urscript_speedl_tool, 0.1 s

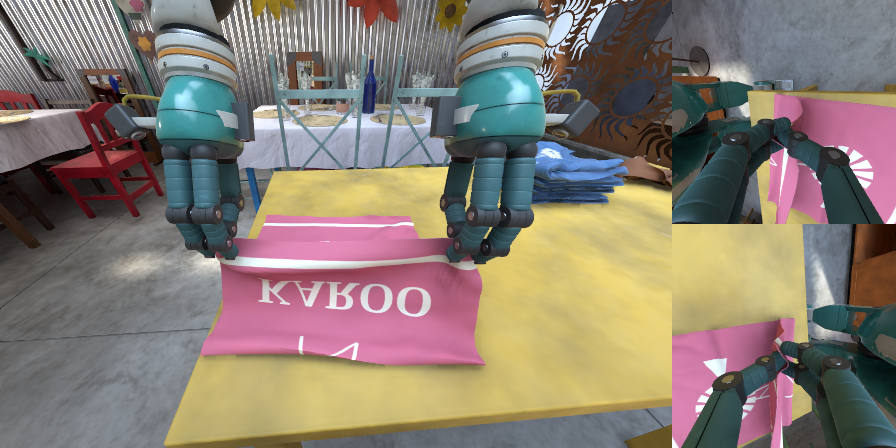R 129 145 168, -1 93 -37, -1 -37 -93, 0, tips 0 -6 145, 12 4 147, -12 1 147. L -120 151 180, -1 93 -37, 1 37 93, 0, tips 0 1 145, 12 -1 146, -12 -4 147. Base. Head 0 35. Camera 1058, 0 57 82, 100 0 0

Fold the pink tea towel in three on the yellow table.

speedl(in_tool([-0.005, -0.067, 0.028, -0.12, 0.00, 0.00]), a=5) # right
rq_move(255) # right
set_thumb([0.000, 0.000, 0.000]) # right
set_index([0.000, 0.000, 0.000]) # right
set_middle([0.000, 0.000, 0.000]) # right
speedl(in_tool([-0.001, 0.072, 0.027, 0.16, 0.00, 0.00]), a=5) # left
rq_move(255) # left
set_thumb([0.000, 0.000, 0.000]) # left
set_index([0.000, 0.000, 0.000]) # left
set_middle([0.000, 0.000, 0.000]) # left
set_base([0.000, 0.000, 0.00])
set_head([0.00, 0.00])
